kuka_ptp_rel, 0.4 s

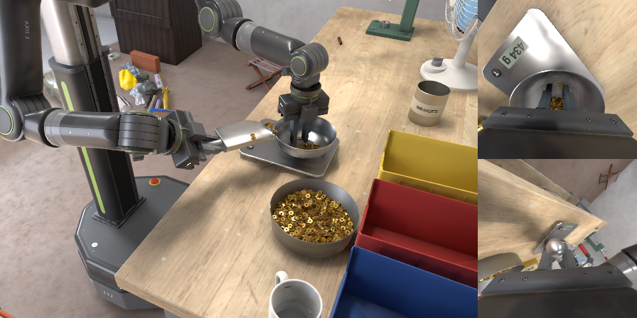R joints -1 21 104 71 -78 -31, 443 -185 103, 27 77 -57, -66 58 48, 17. L joints 41 -17 51 -9 -91 -27, 578 8 37, 0 0 -100, 73 68 0, 20. Torso joints 810. Camera 796 -787 644, -34 69 -64, 90 44 0

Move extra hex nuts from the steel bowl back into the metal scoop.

R: GRIP(0.1)
L: PTP_REL {A1 1.42, A2 -0.13, A3 -2.40, A4 0.28, A5 1.00, A6 0.79}
L: GRIP(30.0)
